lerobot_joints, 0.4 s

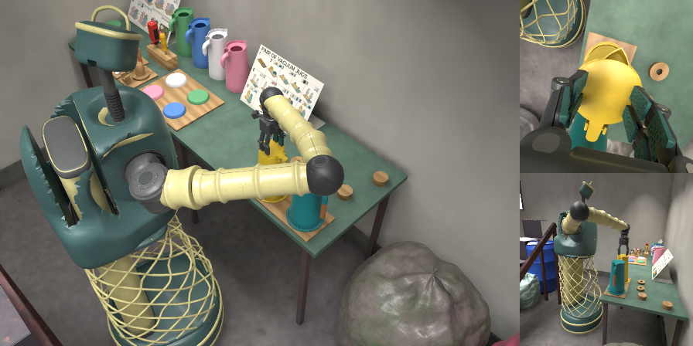R joints 108 38 73 124 -81 -77 -20, 573 -48 282, 0 0 -100, 97 24 0, 60. Torso joints 698. Base. Camera -87 -1253 1665, 30 59 -75, 89 -46 -1
{"j1.pos": 108.3, "j2.pos": 37.5, "j3.pos": 73.1, "j4.pos": 124.4, "j5.pos": -80.9, "j6.pos": -77.4, "j7.pos": -20.3, "grip.pos": 54, "t1.pos": 698.1, "forward.pos": 0.0, "left.pos": 0.0, "turn_left.pos": 0.0}

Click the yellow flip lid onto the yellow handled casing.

{"j1.pos": 109.4, "j2.pos": 37.6, "j3.pos": 74.1, "j4.pos": 124.2, "j5.pos": -79.3, "j6.pos": -78.3, "j7.pos": -20.6, "grip.pos": 89, "t1.pos": 697.3, "forward.pos": 0.0, "left.pos": 0.0, "turn_left.pos": 0.0}
